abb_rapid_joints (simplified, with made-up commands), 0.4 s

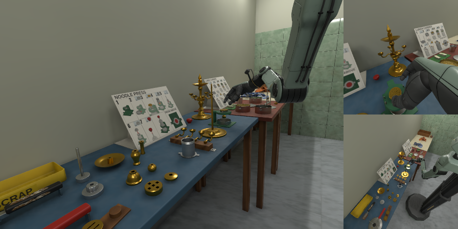R joints 60 21 83 48 -78 -5, 545 -395 146, 43 53 -73, 78 -63 0, 33, tips 19 20 149, 20 93 150, 8 52 89, -13 48 79. Torso joints 666. Base. Camera 10 646 357, 69 -69 -23, -72 -69 -8
MoveAbsJ [59.8,21.0,83.2,47.6,-77.7,-4.7], v10, fine, tool0;
g_MoveTo 33.5;
Set_thumb [19.1,20.0,148.7];
Set_index [19.5,92.8,150.1];
Set_middle [8.0,52.4,89.4];
Set_ring [-13.5,48.1,79.2];
Set_torso [665.5];
Set_base [0.0,0.0,0.0];

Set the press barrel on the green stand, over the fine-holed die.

MoveAbsJ [59.8,20.9,82.7,47.7,-77.3,-5.1], v50, fine, tool0;
g_MoveTo 35.6;
Set_thumb [19.2,18.1,148.7];
Set_index [19.6,93.6,150.1];
Set_middle [8.1,52.3,89.7];
Set_ring [-13.5,48.5,80.0];
Set_torso [680.3];
